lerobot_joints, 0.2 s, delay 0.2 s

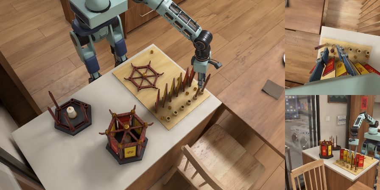R joints 1 63 23 56 -21 51 -6, 741 137 176, 22 11 -97, 43 -90 0, 34. Torso joints 437. Base. Camera 1043 -599 1190, -37 37 -85, 66 75 4
{"j1.pos": 1.0, "j2.pos": 63.0, "j3.pos": 23.0, "j4.pos": 55.8, "j5.pos": -20.7, "j6.pos": 51.2, "j7.pos": -6.4, "grip.pos": 24, "t1.pos": 436.9, "forward.pos": 0.0, "left.pos": 0.0, "turn_left.pos": 0.0}

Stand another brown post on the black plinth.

{"j1.pos": 0.9, "j2.pos": 63.8, "j3.pos": 22.7, "j4.pos": 56.1, "j5.pos": -20.8, "j6.pos": 50.0, "j7.pos": -6.3, "grip.pos": 24, "t1.pos": 436.9, "forward.pos": 0.0, "left.pos": -0.2, "turn_left.pos": 0.0}
